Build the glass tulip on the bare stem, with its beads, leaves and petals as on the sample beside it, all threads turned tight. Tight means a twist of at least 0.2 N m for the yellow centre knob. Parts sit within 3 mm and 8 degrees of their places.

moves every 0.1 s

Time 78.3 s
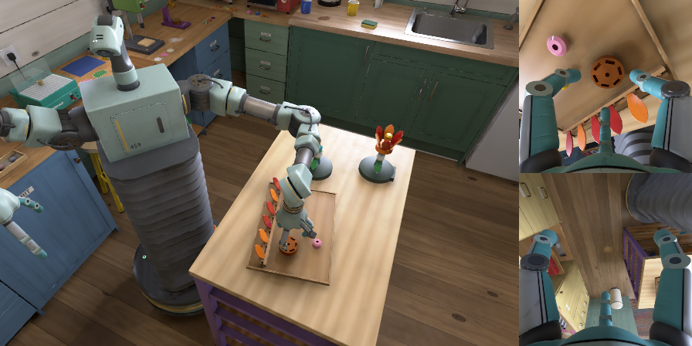C547 R360662353500600500589500546142t500418647i571541647m429541647e299602391 L522730397500600500457501410080t500548646i542476647m458476647e534668467

L497512495
L498505498499500500500
L499501500
hold
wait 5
L500499501
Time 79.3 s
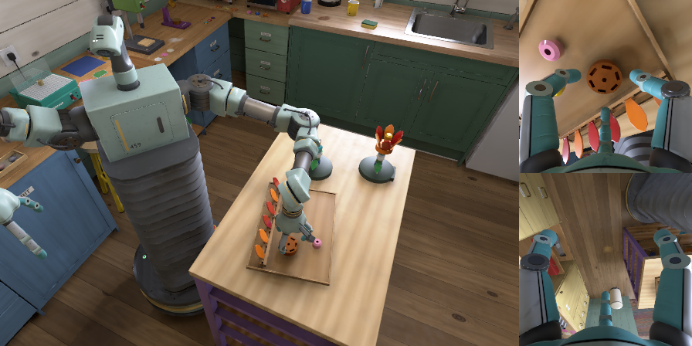C547 R360662353500600500589500546142t500418647i571541647m429541647e299602391 L521732396500600500457500410080t500548646i542476647m458476647e533670465

L501499502
hold
hold
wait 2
L500504501
L500510501
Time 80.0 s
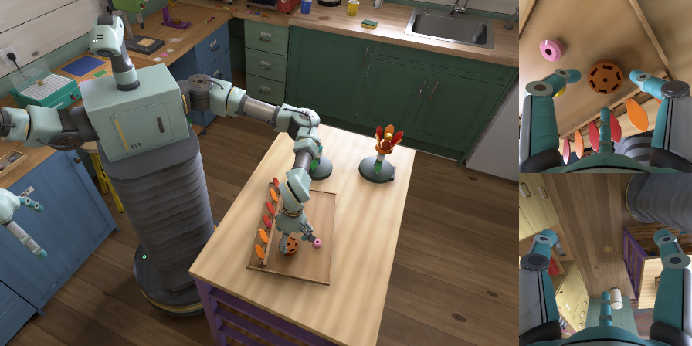C547 R360662353500600500589500546142t500418647i571541647m429541647e299602391 L522732396500600500457500410080t500548646i542476647m458476647e533670466

L501519501
L501523501
L500524502
L500520502
L500513502500500500500
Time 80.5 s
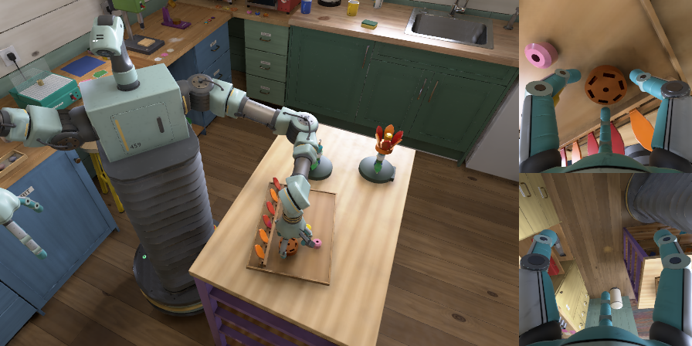C547 R360662353500600500589500546142t500418647i571541647m429541647e299602391 L522741396500600500457500410080t500548646i542476647m458476647e532674466

L500507501
hold
Lt500496500i496502500m504502500
Lt500495500
Lt500495500i496503500m504503500
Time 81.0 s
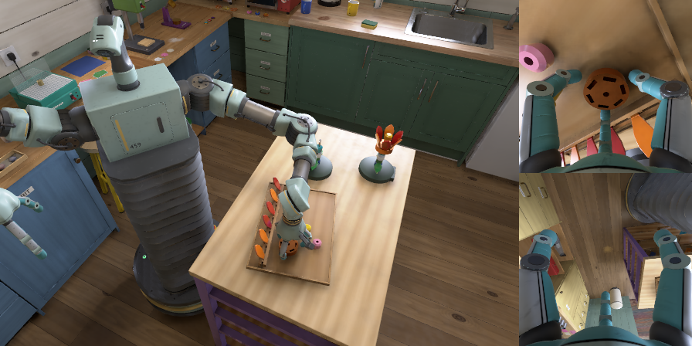C547 R360662353500600500589500546142t500418647i571541647m429541647e299602391 L522743396500600500457500410075t500545646i540477647m461477647e532675466

Lt500495500i496503500m504503500
Lt500495500i496503500m504503500
Lt500495500i495502500m505502500
Lt500495500i495502500m505502500
Lt500501500i495502500m501500500
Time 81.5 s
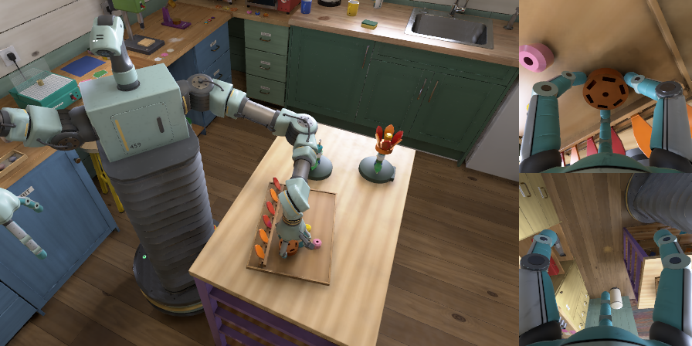C547 R360662353500600500589500546142t500418647i571541647m429541647e299602391 L522743396500600500457500410063t500539647i534480647m466480647e532675465

Lt500499500i499501500m501501500
Lt500495499i494504498m506504498
Lt500490498i489507497m512507497
Lt500488497i485509495m516509495
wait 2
L499491501i486508496
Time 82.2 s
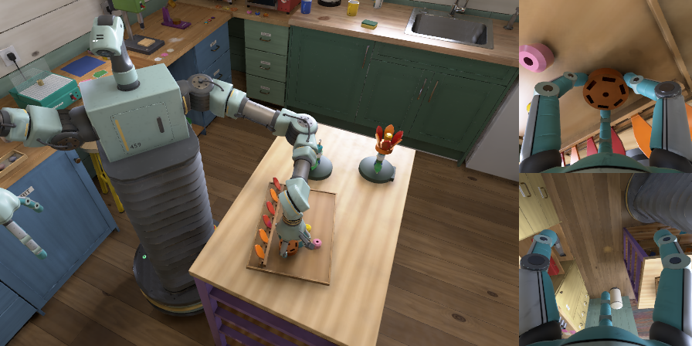C547 R360662353500600500589500546142t500418647i571541647m429541647e299602391 L522743396500600500457500410060t500538646i532482646m467481646e532675466

L500482502
L502467507t500489497
L504454515500499500500
L509445528500498500500
L513443541500497500500
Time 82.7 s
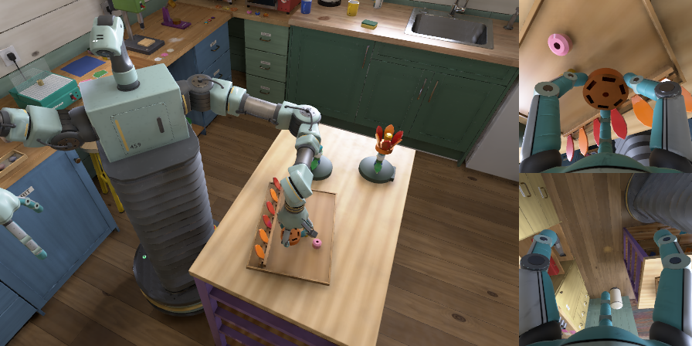C547 R360662353500600500589500546142t500418647i571541647m429541647e299602391 L524729400500600500458500409060t500538646i532481646m467481646e534669469

L518446554500496500500
L521452562500494500500
L523458567501493501500
L523463569501493501500
L524468571501493501500
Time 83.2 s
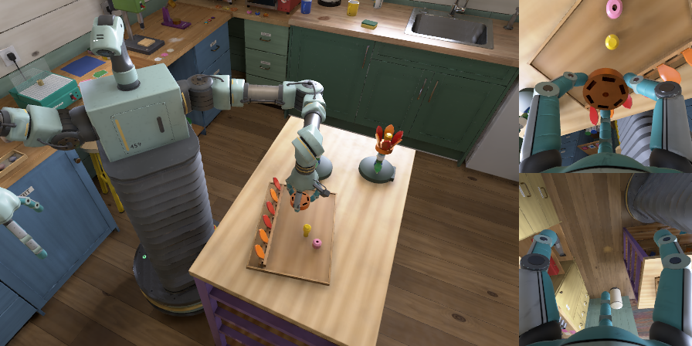C547 R360662353500600500589500546142t500418647i571541647m429541647e299602391 L532712424500600500465500406060t500538646i532481646m467481646e538659492

L524471572500493500500
L525473573500493500500
L524475574500493500500
L524478575500493500500
L525480575501493500500
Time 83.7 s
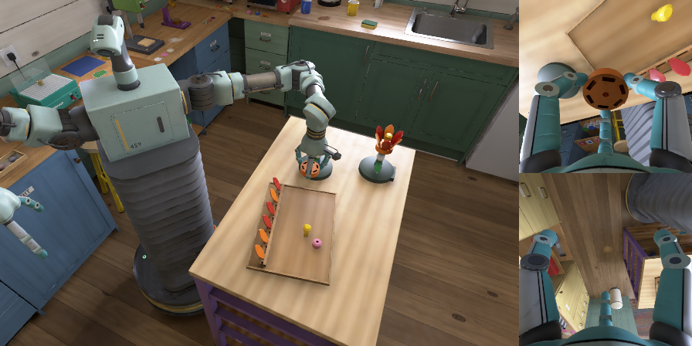C547 R360662353500600500589500546142t500418647i571541647m429541647e300602391 L542703451500600499474499403060t500538646i532481646m467481646e535655519

L525483575501493500500
L525485575501493500500
L524488573500494500500
L523492569500495500500i486507496m515507496
L519498560
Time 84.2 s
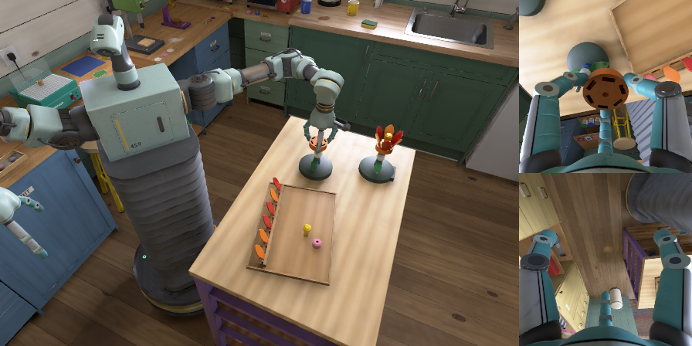C547 R360662353500600500589500546142t500418647i571541647m429541647e300602390 L552699479500600499482499402060t500538646i532481646m467481646e525655541

L516502550
L511505536501499499500
L507506524
L503504513
hold
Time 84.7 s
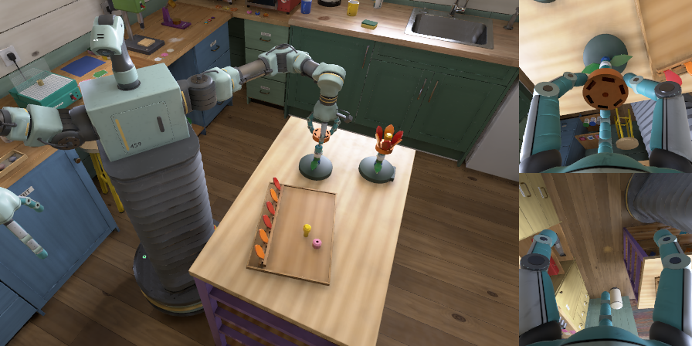C547 R360662353500600500589500546142t500418647i571541647m429541647e300602390 L556701491500600500483500401060t500537646i532481646m467480646e519655549

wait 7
L498498500
hold
L498498499
hold
L498498500
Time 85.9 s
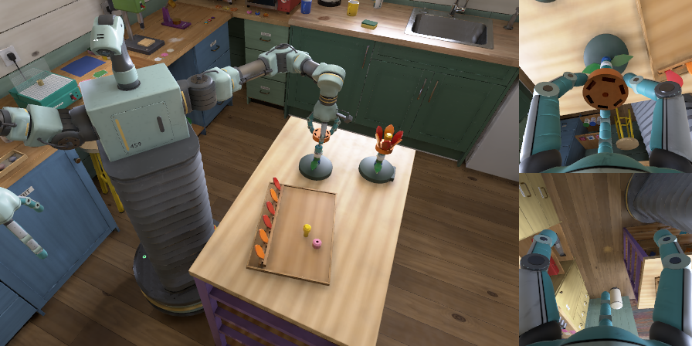C547 R360662353500600500589500546142t500418647i571541647m429541647e300602390 L556701491500600500483500401060t500537646i532481646m467480646e519655549

hold
hold
L498500500499501500500
L497502500
L497505500
L498506500499501500500
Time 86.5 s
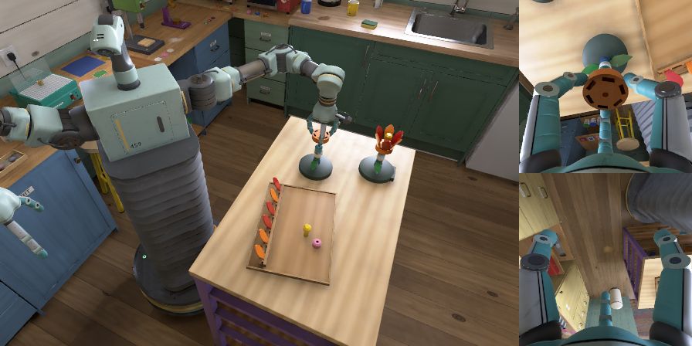C547 R360662353500600500589500546142t500418647i571541647m429541647e300602390 L556702491500600500483500402060t500537646i532481646m467480646e519655550

L498507501
L498506501
hold
hold
L499499500
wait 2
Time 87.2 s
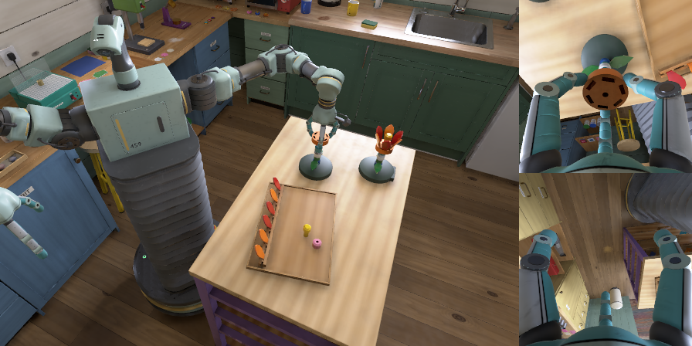C547 R360662353500600500589500546142t500418647i571541647m429541647e300602390 L556705491500600499482499402060t500537646i532481646m467480646e518655550

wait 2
L499502501501500500500
L499507501e502504498
L499513501e502505499
L499517501e501506499
L499516501
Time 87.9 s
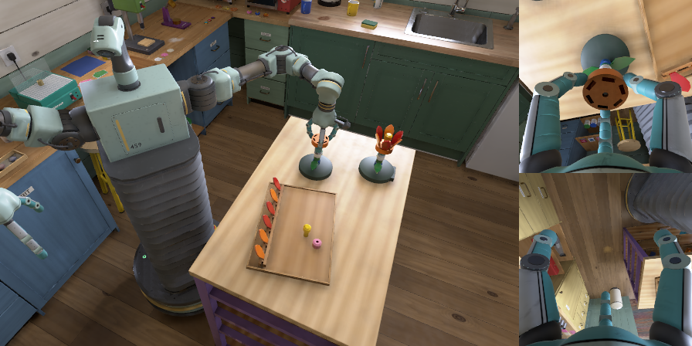C547 R360662353500600500589500546142t500418647i571541647m429541647e300602391 L556709491500600500482500402060t500537646i532481646m467480646e519657550

L499513501
hold
L498503500
hold
hold
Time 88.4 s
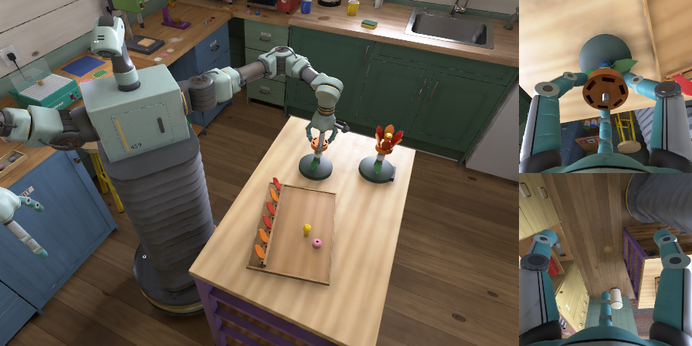C547 R360662353500600500589500546142t500418647i571541647m429541647e300602391 L556712491500600500482500402060t500537646i532481646m467480646e519657550

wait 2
Lt500495499i492503499m508503499
Lt500501500i499500500m501500500
Lt500502500i501499500m499499500
Lt500503500i502499500m498499500
Lt500503500i503498500m497498500
Lt500504500i505498500m496498500
Lm497499500
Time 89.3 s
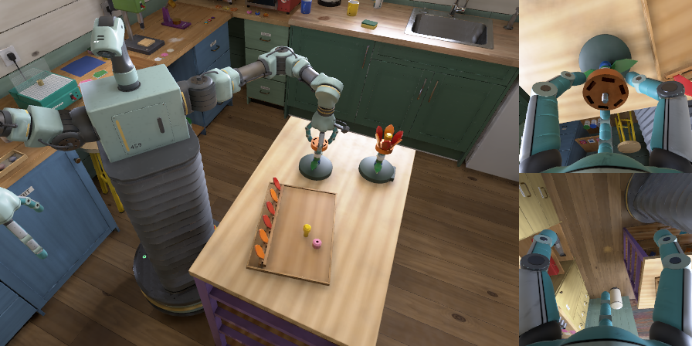C547 R360662353500600500589500546142t500418647i571541647m429541647e300602391 L556713491500600500482500402068t500542646i535479647m463478647e519657550

Lt500503500
hold
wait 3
L499492501
L499483500t500496500i496502500m504502500
L497470495500499500500t500488500i490506500m510506500
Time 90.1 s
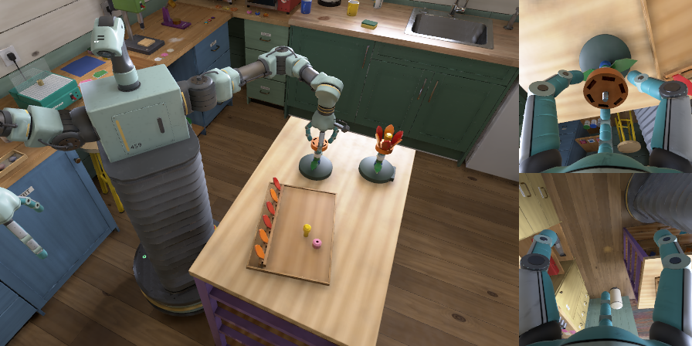C547 R360662353500600500589500546142t500418647i571541647m429541647e300602391 L556711491500600500482500402072t500544646i538478647m462478647e518657550

L495460486500496500500i490506500m510506500
L491459468500487500500t500489500i490506500m510506500
L488465450500476500500t500497500i495503499m504503499
L485477436500463500500t500498500i497501500m502501500
L483488427500452500500t500498500i496502499m504502499
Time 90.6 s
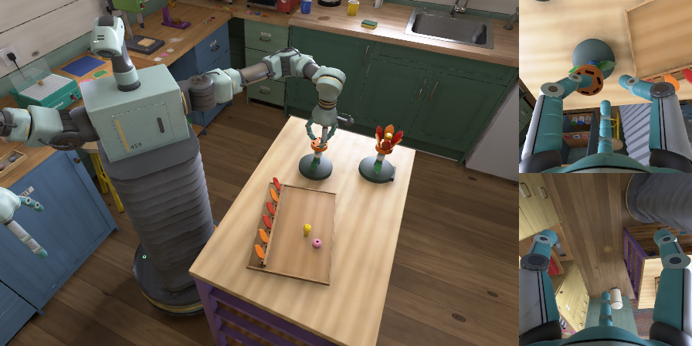C547 R360662353500600500589500546142t500418647i571541647m429541647e300602391 L553698478500600500502500400046t500531646i526485646m473485646e525655541

L483497424500445500500t500493498i491505497m509505497e530498438
L482504423500442500500t500499500i498501500m501501500e526497436
L482510424500440500500t500496499i495503499m505503499e523498434
L481515424500440500500t500502501i504498502m496498502e520502432
L481519425500439500500e516506431
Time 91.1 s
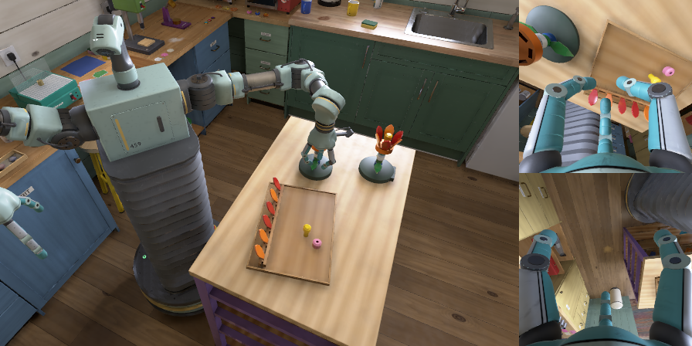C547 R360662353500600500589500546142t500418647i571541647m429541647e300601390 L547700449500600500569500427035t500527646i521488645m479488645e535655517

L482523425499439499500
L483527427499439499500
L484531430499441499500
L485535436499447500500
L486538445499456500500
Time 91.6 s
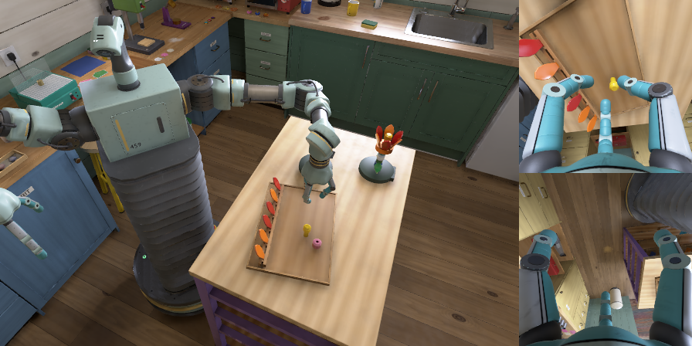C547 R360662353500600500589500546142t500418647i571541647m429541647e300602391 L541711421500600500600500496041t500529646i524486647m475486647e538660491

L489539457499468500500
L491536469499479500500
L494529480
L496521489500494500500
L498512495
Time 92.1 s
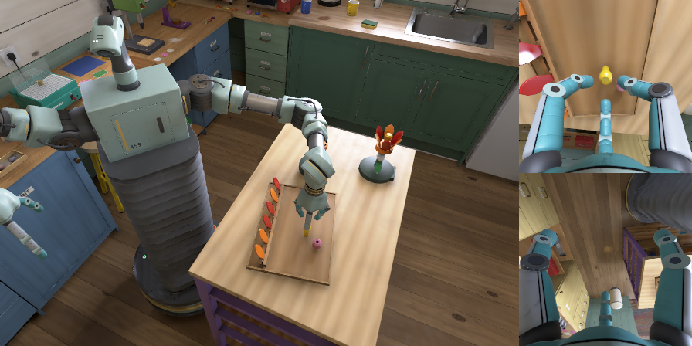C547 R360662353500600500589500546142t500418647i571541647m429541647e299602391 L538724408500600500597500526041t500529646i524486647m475486647e536669479

hold
hold
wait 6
L500499502
hold
hold
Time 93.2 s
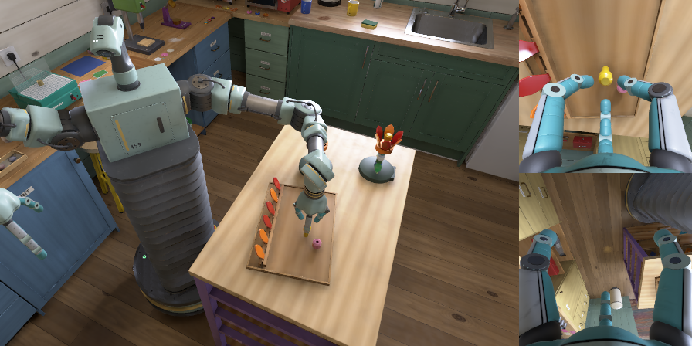C547 R360662353500600500589500546142t500418647i571541647m429541647e299602391 L538726408500600500596500527041t500529646i524486647m475486647e536670478

hold
L500504501
L500510502499501500500
L500518502
L500522502
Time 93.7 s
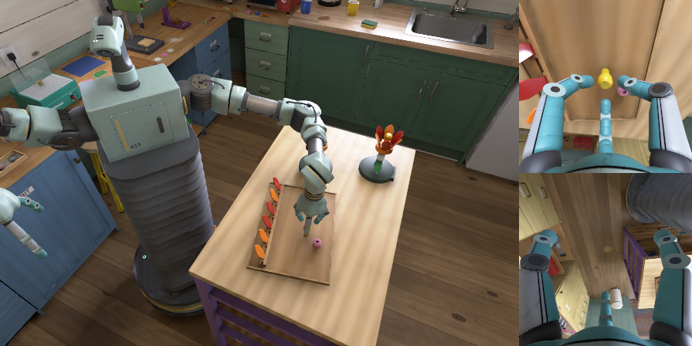C547 R360662353500600500589500546142t500418647i571541647m429541647e299602391 L538729408500600500597500526041t500529646i524486647m475486647e536671479

L500523502
L500519501
L499513501
hold
hold
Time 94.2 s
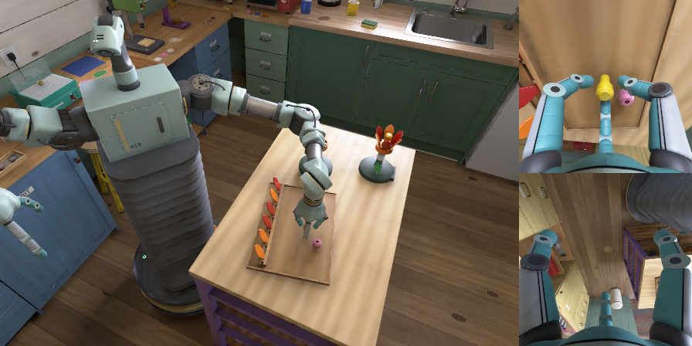C547 R360662353500600500589500546142t500418647i571541647m429541647e299602391 L538736408500600500597500526041t500529646i524486647m475486647e535675479

Lt500497500i496502500m504502500
Lt500496500i495503500
Lt500496500m505502500
Lt500496500i495503500m505503500
Lt500496500i495503500m504503500
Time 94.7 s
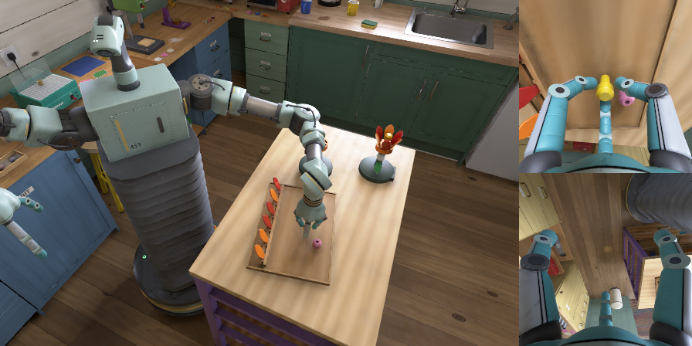C547 R360662353500600500589500546142t500418647i571541647m429541647e299602391 L538736408500600500597500526030t500524646i519489647m480489647e535675479

Lt500496500i495503500m504503500
Lt500496501i495503500m505503500
Lt500496501i499500500m501500500
Lt500499499i496502498m503501498
Lt500495497i491505495m509505495
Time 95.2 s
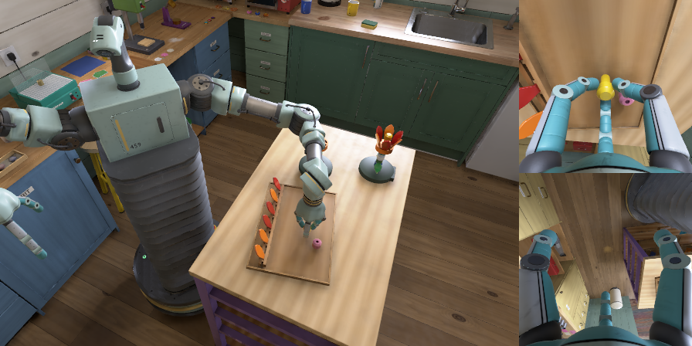C547 R360662353500600500589500546142t500418647i571541647m429541647e299602391 L538736408500600500597500526024t500520647i517491647m482490647e535675479

Lt500492495i486508492m514508492
Lt500490496i485508492m515508493
hold
Lt500491496
hold
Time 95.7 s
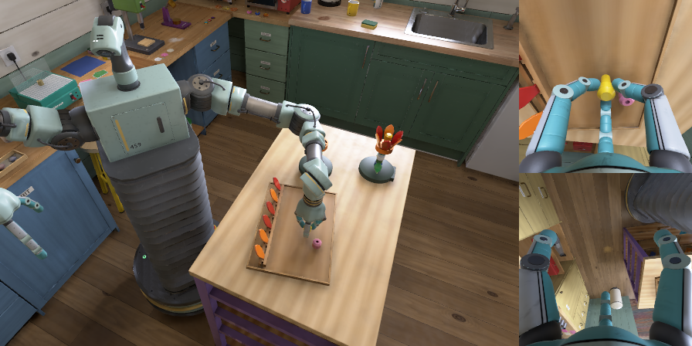C547 R360662353500600500589500546142t500418647i571541647m429541647e299602391 L538736408500600500597500526022t500519646i516492646m483491646e535675479

hold
L500493501
L500485501
L500471502
L501458505
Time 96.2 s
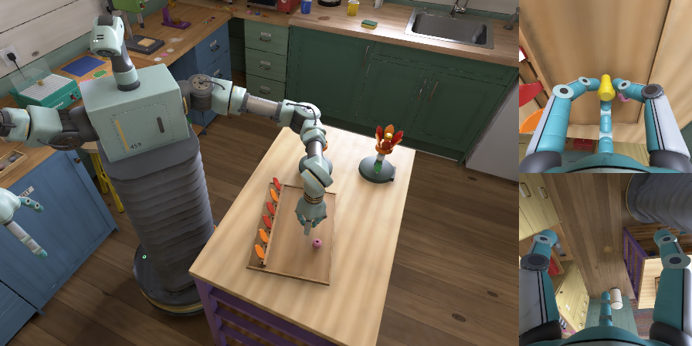C547 R360662353500600500589500546142t500418647i571541647m429541647e299602391 L538731408500600500597500526022t500519646i516492646m483491646e536674479

L503445511
L506437519
L509434527
L512435534
L514438539
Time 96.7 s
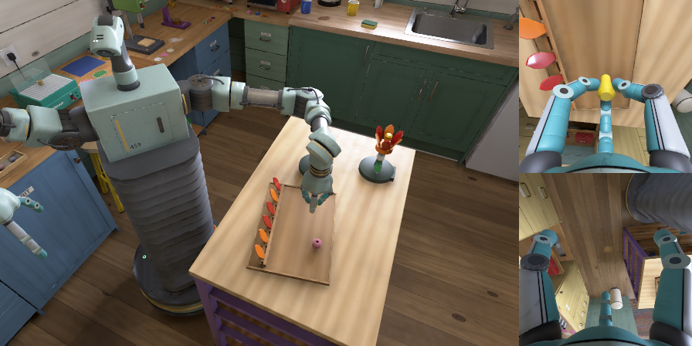C547 R360662353500600500589500546142t500418647i571541647m429541647e299602391 L542708416500600499597500526022t500519646i516492646m483491646e538662485

L516440543
L518444547
L519446549
L518451548
L517456546
